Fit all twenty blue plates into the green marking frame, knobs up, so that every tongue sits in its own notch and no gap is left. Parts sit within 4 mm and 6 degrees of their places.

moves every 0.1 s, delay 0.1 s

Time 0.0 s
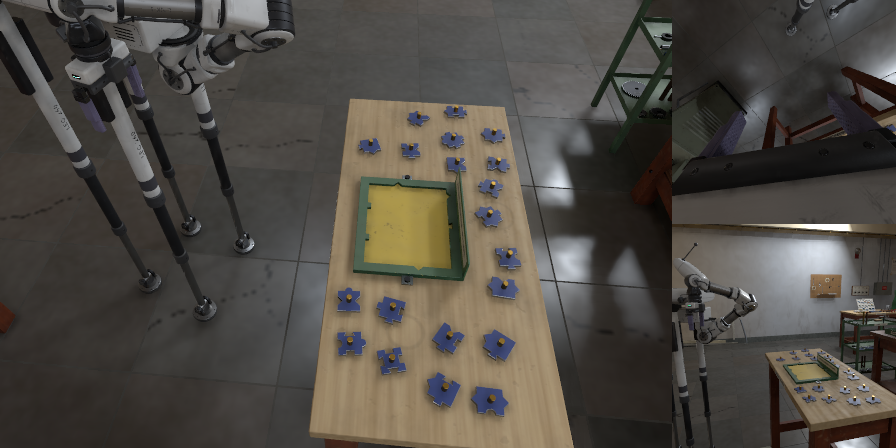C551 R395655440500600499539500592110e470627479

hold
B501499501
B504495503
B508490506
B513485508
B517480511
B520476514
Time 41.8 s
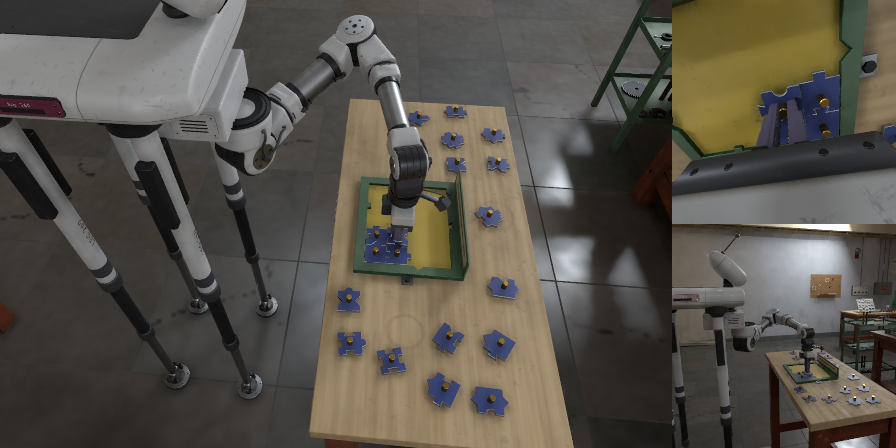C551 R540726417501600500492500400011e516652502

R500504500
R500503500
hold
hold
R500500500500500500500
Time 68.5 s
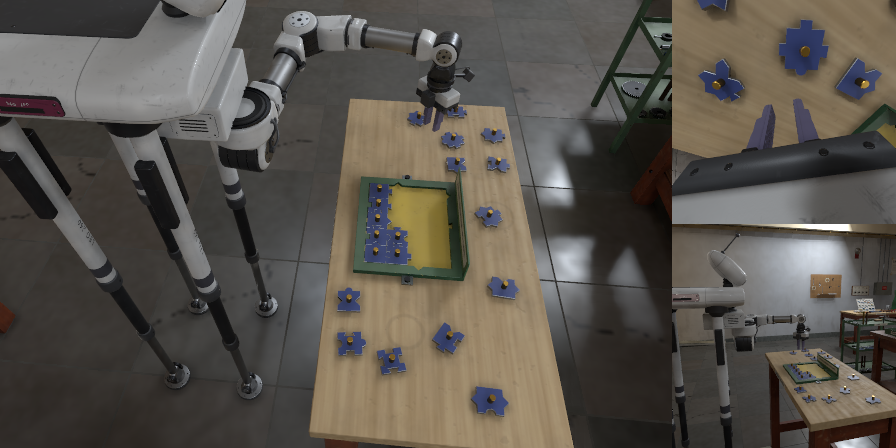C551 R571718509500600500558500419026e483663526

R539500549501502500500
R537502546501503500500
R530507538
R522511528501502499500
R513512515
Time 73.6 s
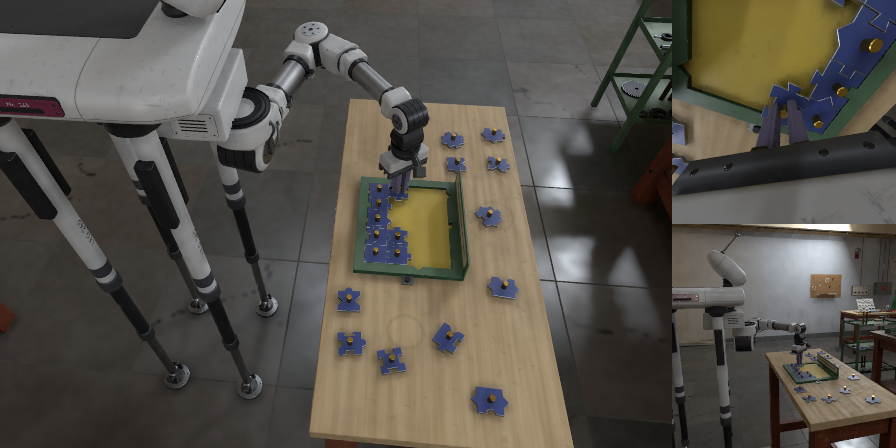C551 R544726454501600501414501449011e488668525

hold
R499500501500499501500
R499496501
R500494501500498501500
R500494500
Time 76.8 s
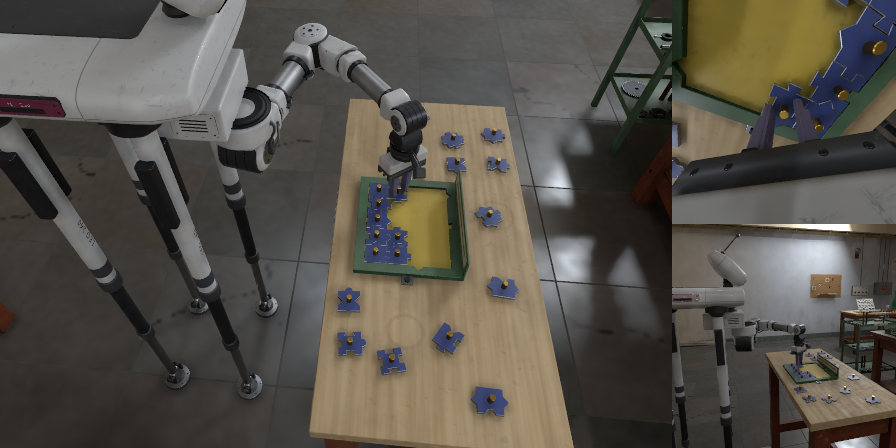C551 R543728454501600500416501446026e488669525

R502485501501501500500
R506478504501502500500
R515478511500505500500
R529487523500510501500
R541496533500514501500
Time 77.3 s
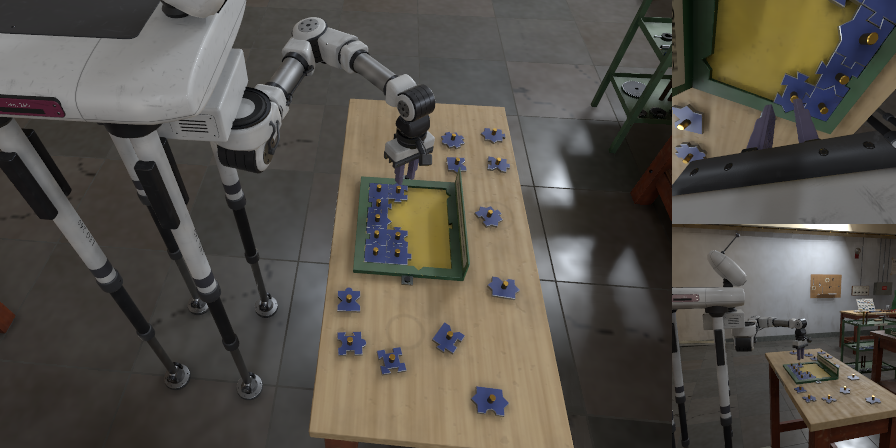C551 R548718458501600500413501451026e488665525

R548500537500516500500
R550501539500517499500
R551501540500518499500
R551501540501518500500
R551501540501518500500
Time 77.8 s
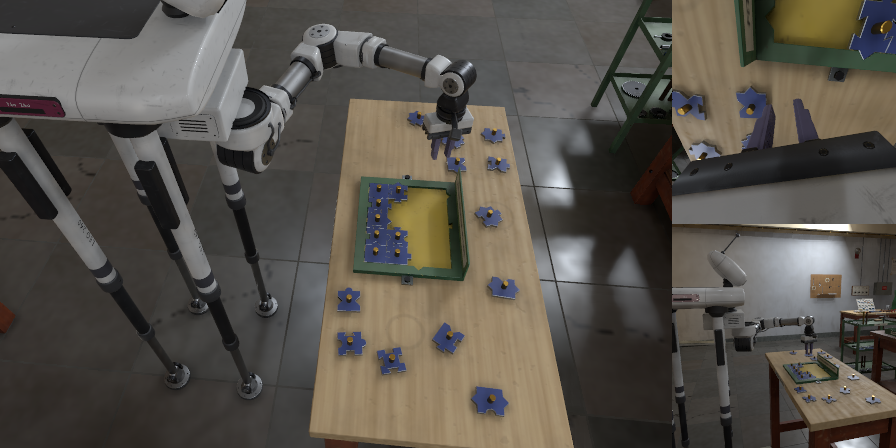C551 R574718479500600500402500481026e494668522

R552500540501518499500
R552500540501518499500
R550501539501518499500
R548501537501517499500
R545501535501515499500
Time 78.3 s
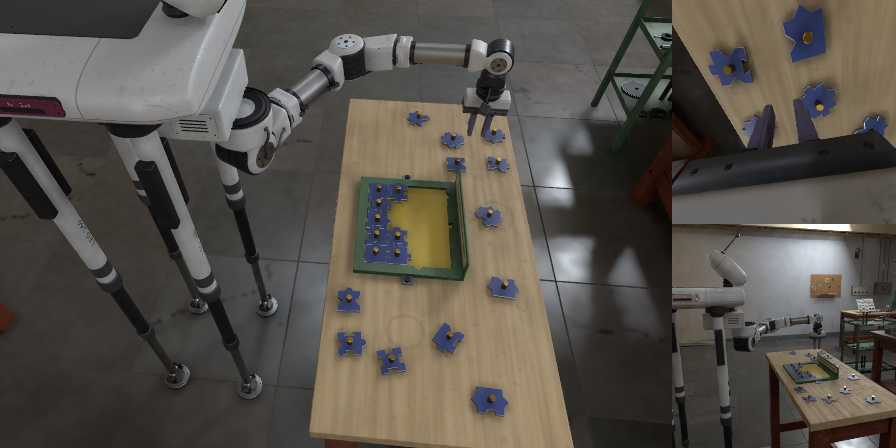C551 R601718500499600500401499514026e510669512

R539505530501513499500
R531511524501511499500
R518513514501506499500
R507512505501502499500
hold
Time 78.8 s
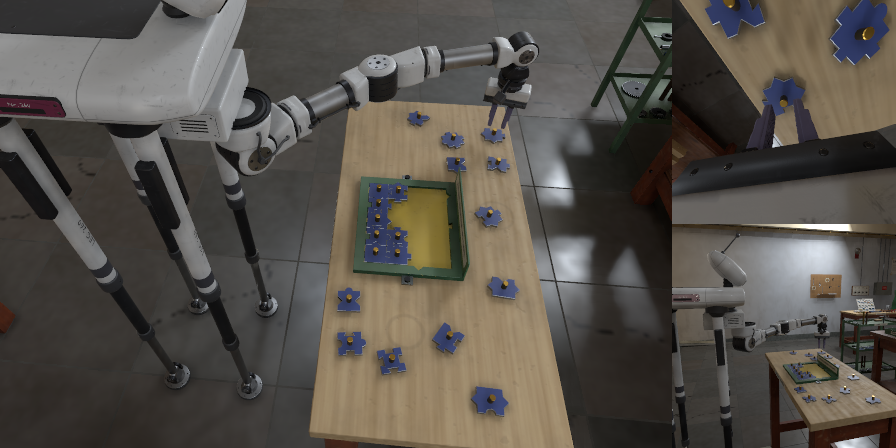C551 R616723512499600499405499532026e528671493

R501502501
hold
hold
R500507500
R500513499
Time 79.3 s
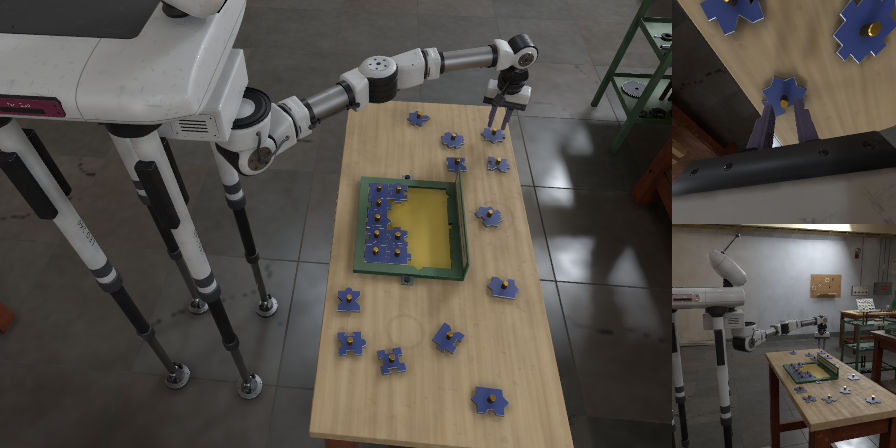C551 R616724512500600500405500532026e528672493

R500514499
R500511500500500500474
R500506500
hold
hold
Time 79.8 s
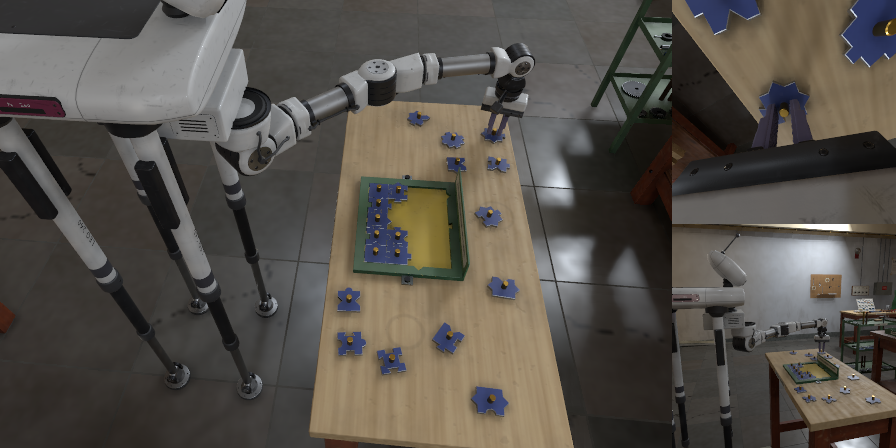C551 R616730512500600500405500532012e528675494

hold
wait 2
R499494498
R497486494500498500500
R489472482500492500500
R480462468500486500500
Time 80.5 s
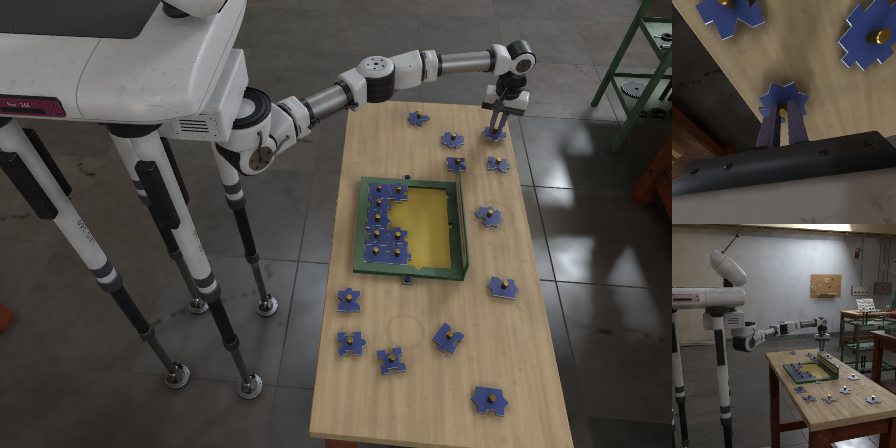C551 R615725510500600500405500530011e527673495

R472459457500481500500
R468463449499478500500
R467474447499477501500
R466486447499476501500
R467495446499476501500
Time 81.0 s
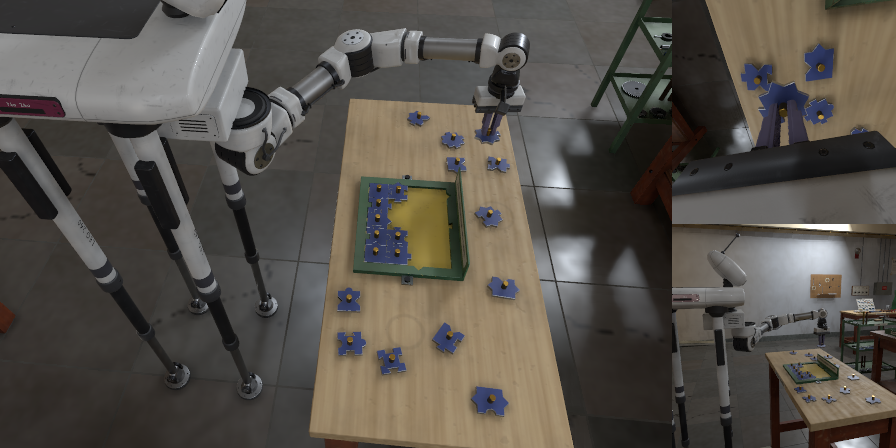C551 R600708485500600501400501492011e515663507

R467498446499477500500e493499506
R467499446499477500500
R467500446499476500500
R467499446499476501500
R467499446499477501500
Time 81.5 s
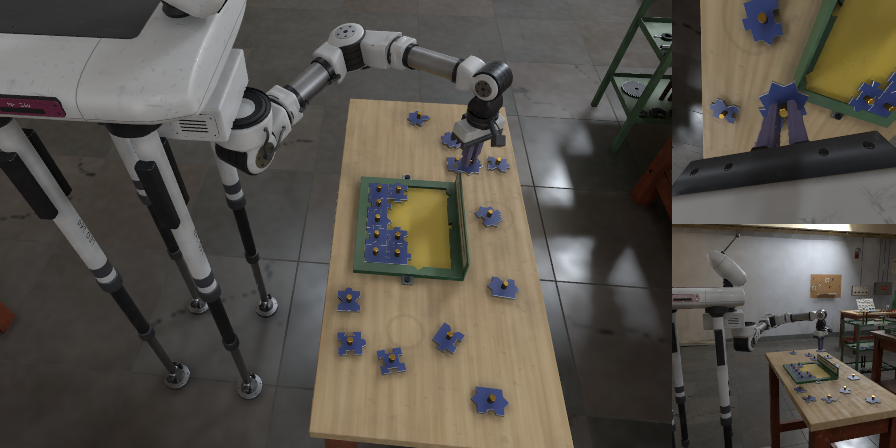C551 R582707456501600501413501450011e511661510

R467500446499477500500
R467500446500477500500
R467503446500477500500
R468509446499476500500
R468518446499477501500
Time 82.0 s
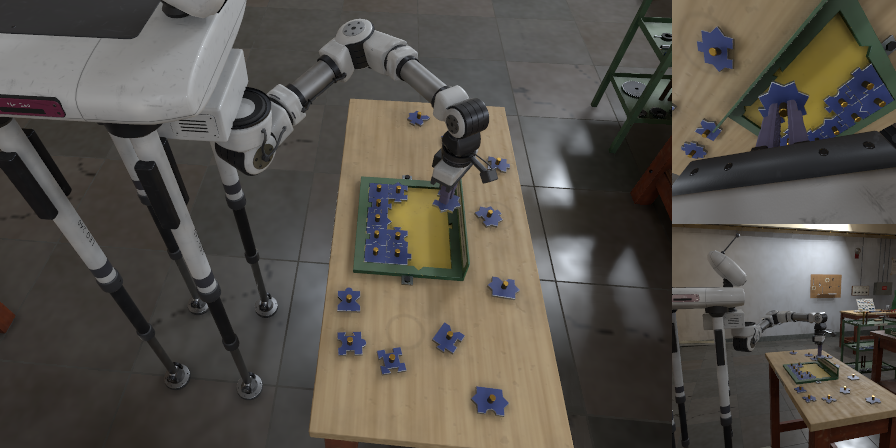C551 R565708427501600501442502418011e516655503

R469526449499478501500
R474530458500482500500
R481529469500486500500e517509481
R489521482499492500500
R496512493
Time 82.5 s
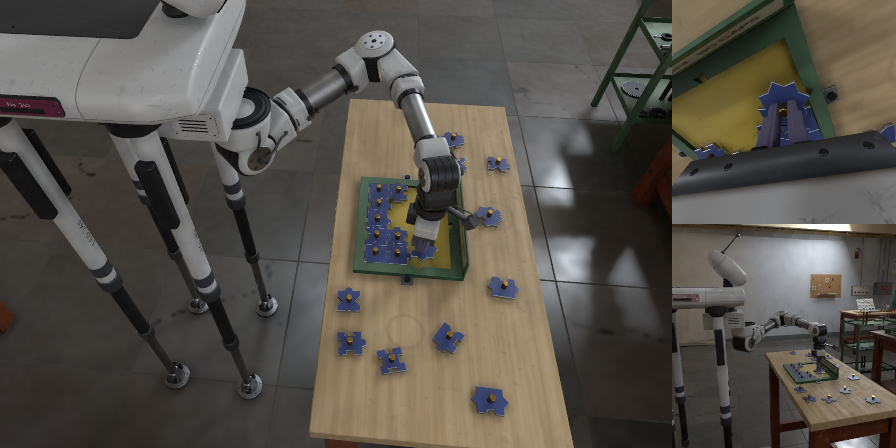C551 R552723404500600501472501404011e526655490

hold
hold
hold
R500502501
R500504501500499500500
R499505500
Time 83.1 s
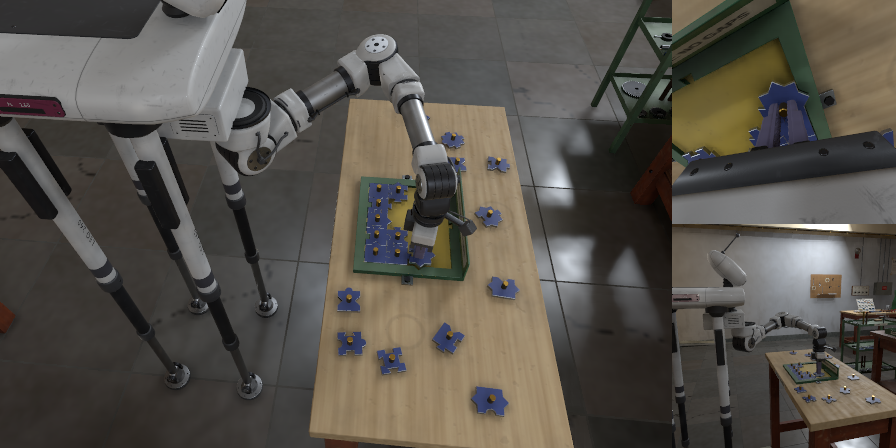C551 R551725403501600500473500404011e528657490

R499505500
R500506500
R500505500
hold
hold
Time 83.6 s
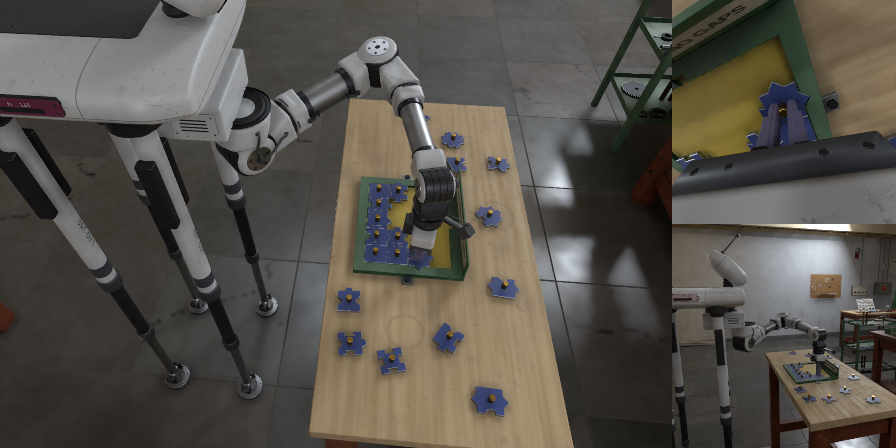C551 R551728403501600500474500403011e528658490

R500499500
hold
hold
hold
R500500500500500500515
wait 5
R500498500
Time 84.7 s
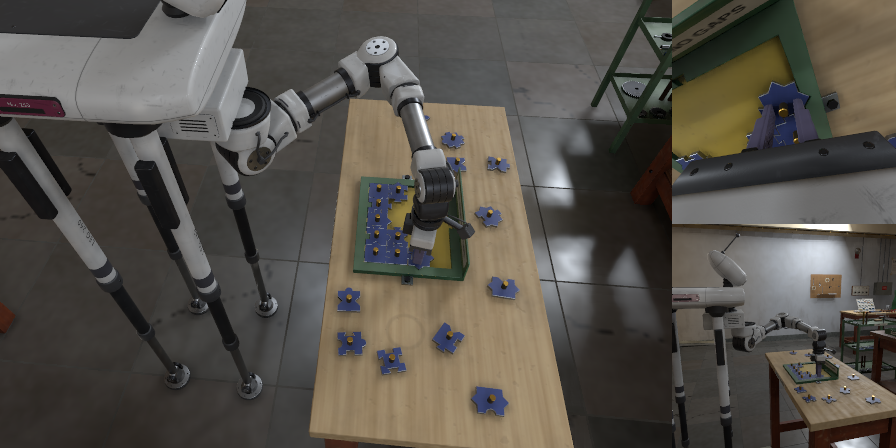C551 R551728403501600500474500403026e528658490

R500492500
R501486498500501500500
R501483493500504500500
R503485483500509500500
R508492465500518500500
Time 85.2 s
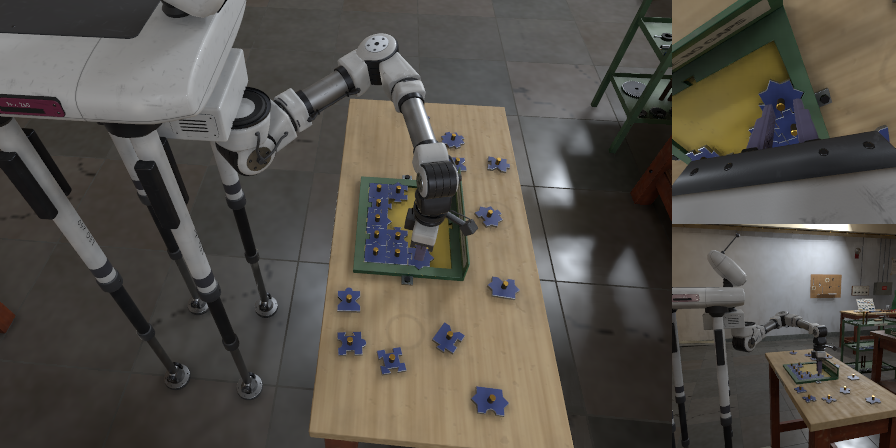C551 R552722401501600500470500405026e528656489

R511498450500526500500
R513501442500530500500
R513500439500532500500
R513500438500533499500
R512501443500530499500
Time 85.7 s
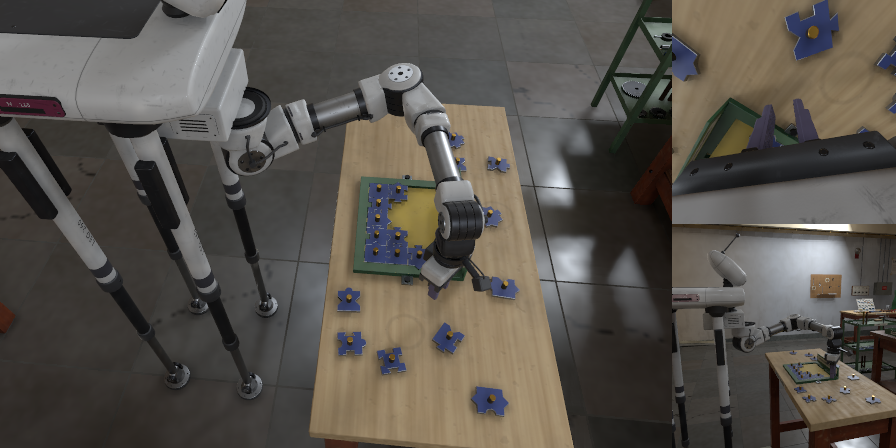C551 R558720373500600500426500432026e539658464

R510503454500524500500
R508505468499517500500
R504508483499509499500
R501508495
R501505500
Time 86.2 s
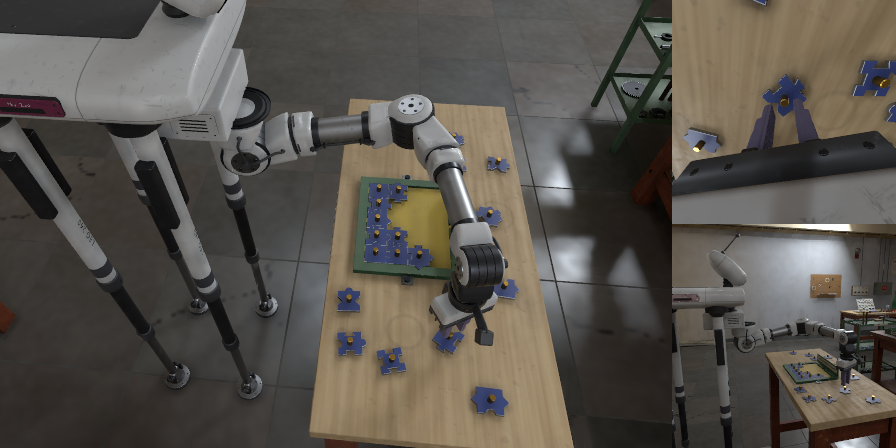C551 R562723354500600501408501460026e543663442

R501501501500500500500
hold
hold
R500507500
R500513500
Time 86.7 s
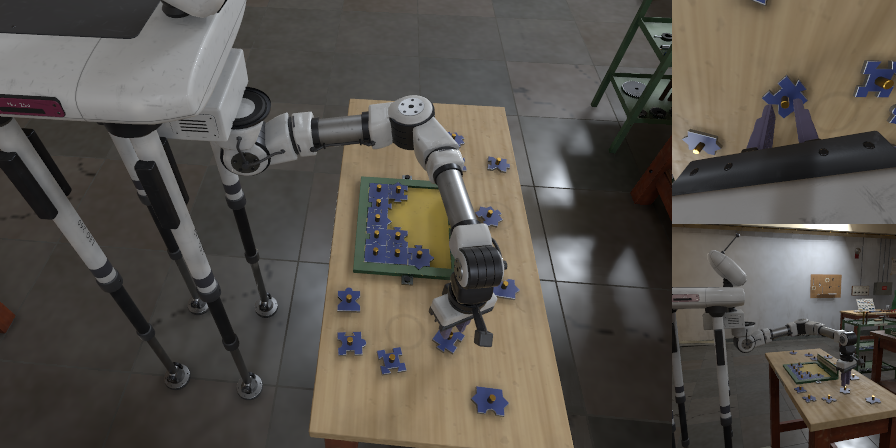C551 R562724354501600500408501461026e543663442

R500514500
R500511500499500500474
R500506500
R500502500500500500500
hold
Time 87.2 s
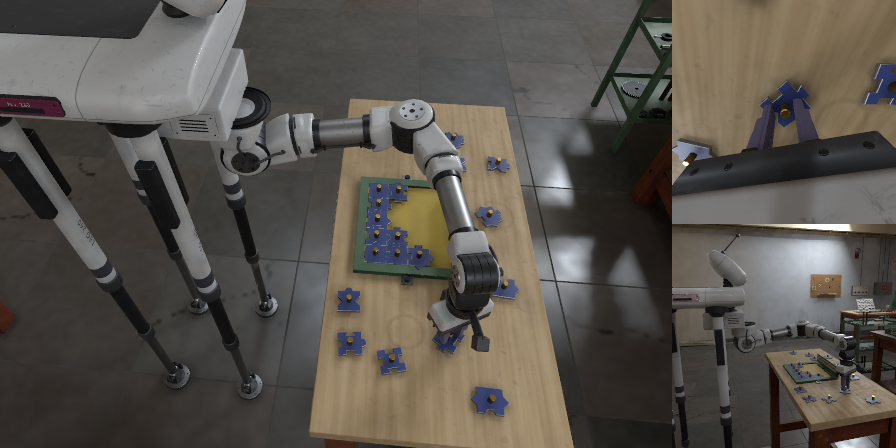C551 R562729354500600500408500460026e543666442

hold
hold
R500499500
R500493501
R500485504500501500500
R499477516500505500500
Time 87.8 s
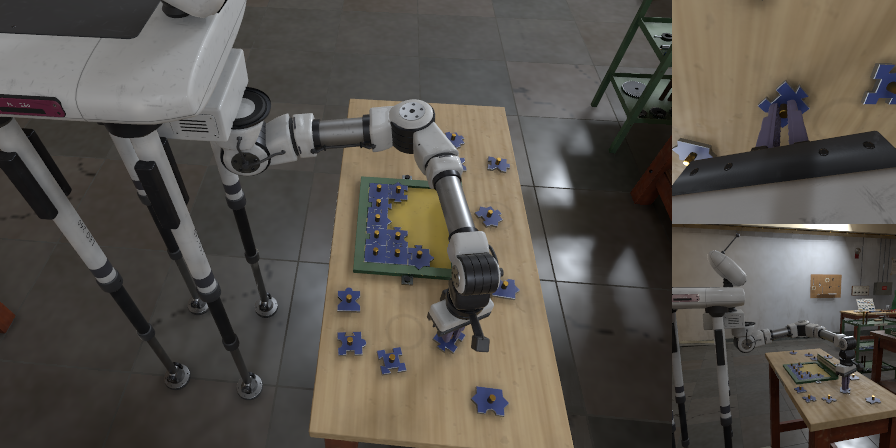C551 R562728354500600500408500460011e543666442

R498472530500509500500
R498480546500513500500
R497492557500516500500
R496498562500518501500
R496499564501518501500e483506559
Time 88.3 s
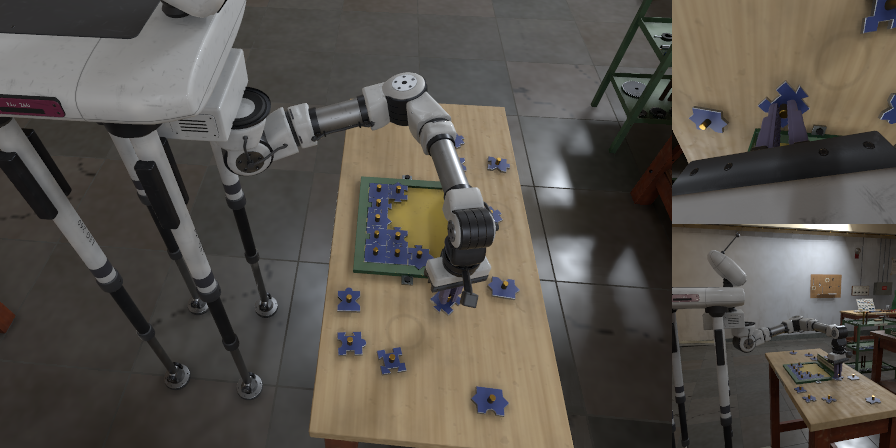C551 R561719373501600500402501479011e540660461

R496500564501518500500
R496500564501519500500
R497500564500519501500
R497500564500518501500
R497500564501518500500
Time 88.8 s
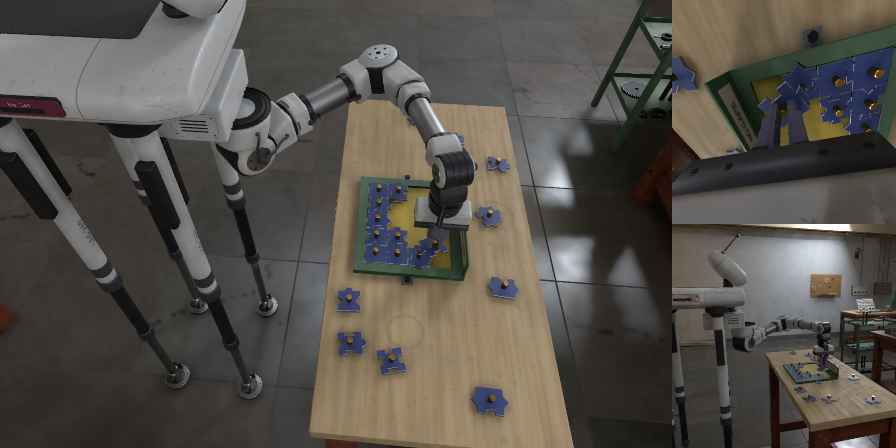C551 R559718408501600500401501514011e527663493

R496500563501518500500
R496500563500518501500
R497501561500518501500
R497507551501515500500
R498513538501511500500
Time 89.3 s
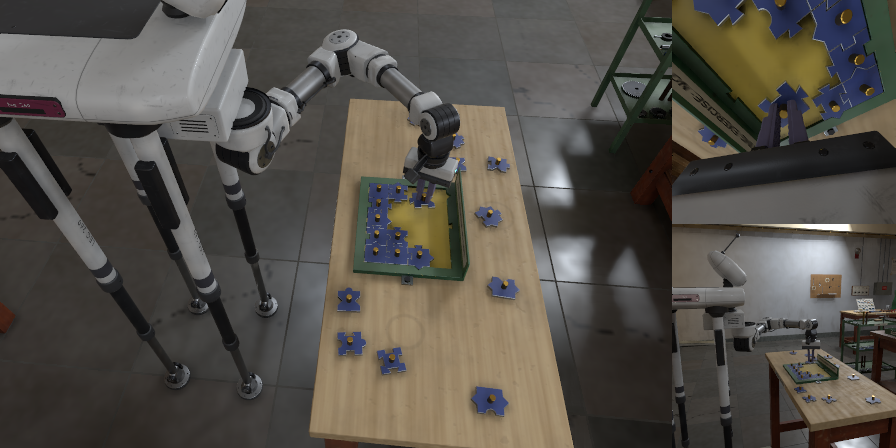C551 R556719443501600500411501546011e505668516

R499513521500506500500
R500510508500502500500
R500506501
hold
hold
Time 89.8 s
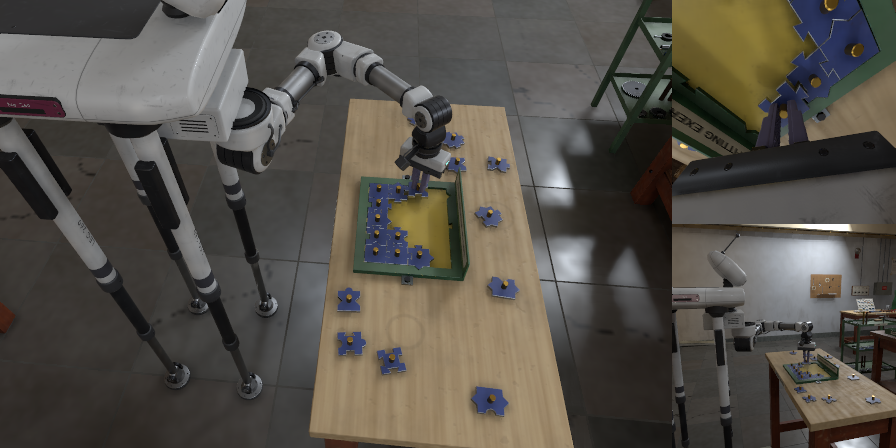C551 R556724453501600500417500555011e497672521

hold
R500501500
R500503500500499500500
R500505500
R500506500
R499506500
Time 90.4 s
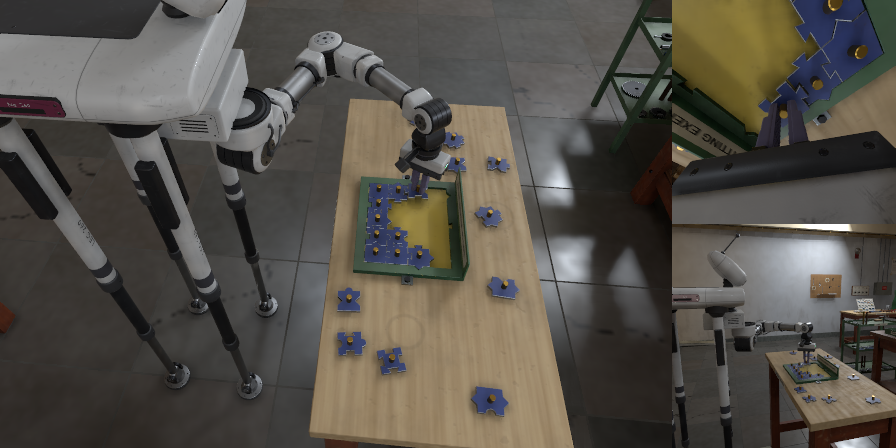C551 R556726453501600500416500554011e497673521

R499504500
R500502500
hold
hold
R500501500500500500515
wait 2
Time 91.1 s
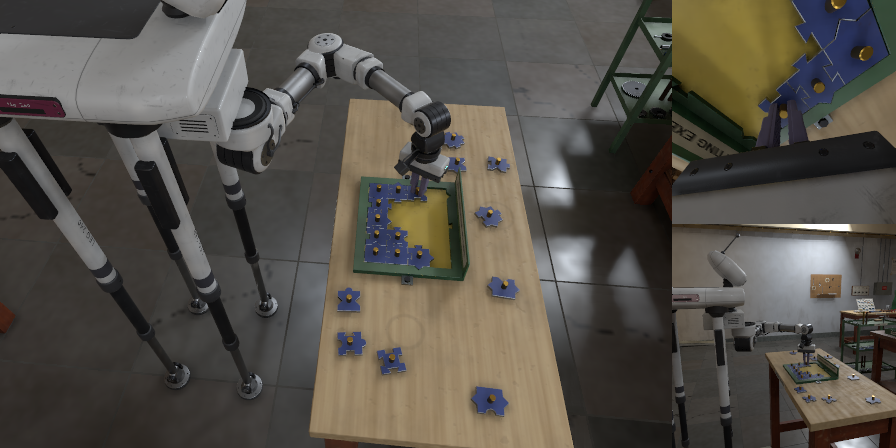C551 R555728453500600500416500554011e497674521

hold
hold
hold
R500495500
R500488500
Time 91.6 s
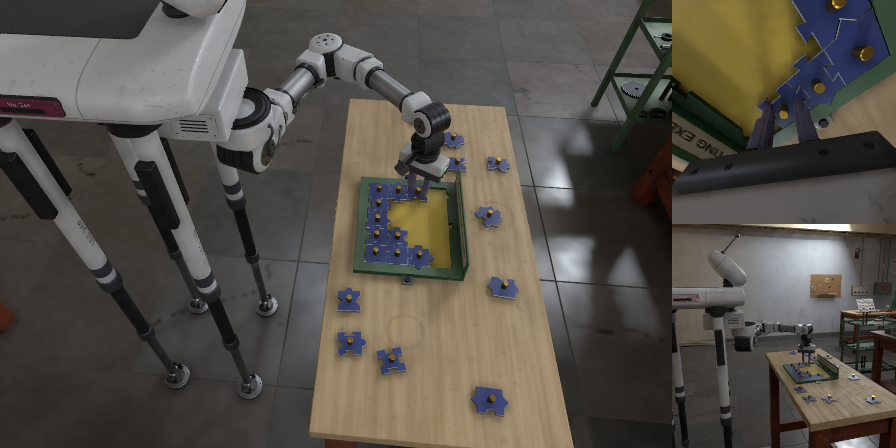C551 R555728453501600500416500554026e497674521

R503483503
R508482507
R519487518
R533494531
R544499541
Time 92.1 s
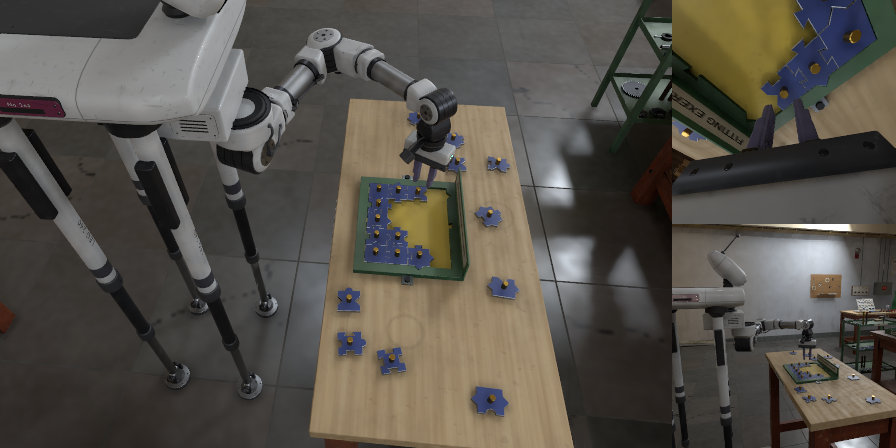C551 R559721457501600500416500554026e497670521

R548500545
R544501542
R537503535
R526506524
R513509512
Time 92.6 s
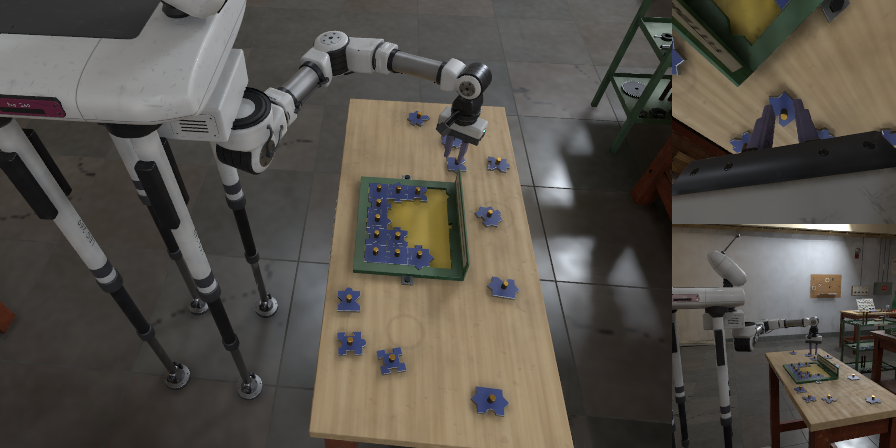C551 R582721479500600500416500554026e502671518

R504508504
R501504500
hold
hold
hold
